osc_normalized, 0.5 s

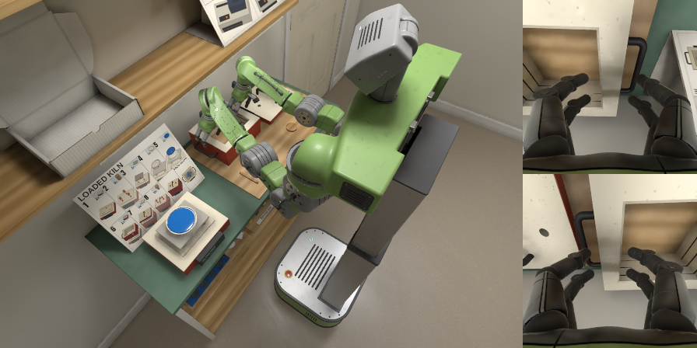R 659 -187 130, 26 0 -97, 0 100 0, 52, tips 18 -34 147, 18 34 147, -18 34 147, -18 -34 147. L 659 28 129, 26 0 -97, 0 100 0, 68, tips 19 45 147, 18 -39 147, -18 -38 147, -18 38 146. Base. Camera -70 598 1116, 35 -45 -82, -81 -58 -3

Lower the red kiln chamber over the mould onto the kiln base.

[0.009, 0.003, -0.132, 0.000, 0.000, 0.000, 0.18, 0.000, 0.000, 0.000, 0.000, 0.000, 0.000, 0.000, 0.000, 0.000, 0.000, 0.000, 0.000, 0.009, -0.001, -0.128, 0.000, 0.000, 0.000, 0.29, 0.000, -0.049, -0.003, 0.000, 0.041, -0.006, 0.000, 0.057, -0.006, 0.000, -0.053, -0.006, 0.000, 0.000, 0.000]
